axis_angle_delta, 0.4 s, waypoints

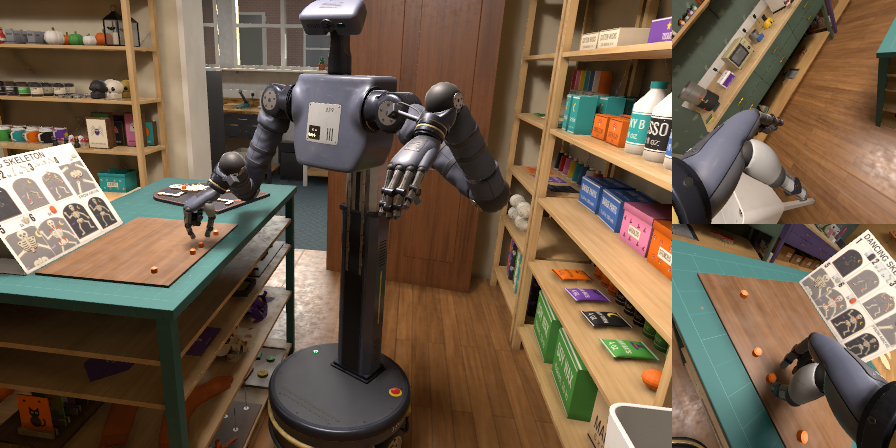R 430 -196 910, 0 0 -100, 89 -46 0, 13, tips 15 27 125, 15 67 126, 6 43 74, -10 40 66, -21 39 59. L 409 460 1126, 0 0 -100, -100 0 0, 96, tips 15 12 123, 21 -106 124, 4 -106 125, -13 -107 122, -28 -104 102. Base. Camera 1185 927 1382, -74 -60 -32, -64 77 3

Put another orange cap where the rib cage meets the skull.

right position: 0.0 -0.1 -2.8; rotation: 0.97 0.06 -0.22 0.1; gripper: 1.3; thumb: 0.0 0.0 0.0; index: 0.0 0.0 0.0; middle: 0.0 0.0 0.0; ring: 0.0 0.0 0.0; little: 0.0 0.0 0.0
left position: 0.0 0.0 0.0
base: 0.0 0.0 0.0
